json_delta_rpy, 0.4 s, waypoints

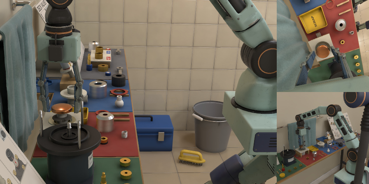R 582 99 104, 0 0 -100, -99 10 0, 67. Base. Camera 466 1103 521, -7 -93 -36, -100 7 3

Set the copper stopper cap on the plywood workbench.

{"arm": {"position": {"x": 0.5, "y": 0.4, "z": 3.1}, "rotation": {"roll": 0.1, "pitch": 0.0, "yaw": -50.3}}}
